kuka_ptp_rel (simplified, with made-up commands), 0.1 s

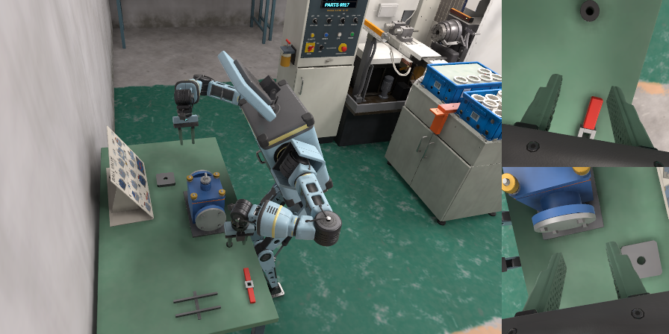R joints 115 45 -73 114 -74 83 -19, 442 -115 272, 0 41 -91, 100 -1 0, 43. L joints 139 94 -121 131 91 -82 122, 328 398 121, 0 -14 -99, -100 7 -1, 48. Torso joints 428. Base. Camera 651 1382 1357, -26 -73 -63, -96 28 8

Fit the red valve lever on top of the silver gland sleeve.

L: PTP_REL {A1 -1.58, A2 2.06, A3 0.18, A4 -1.83, A5 -2.04, A6 0.12, A7 -3.82}
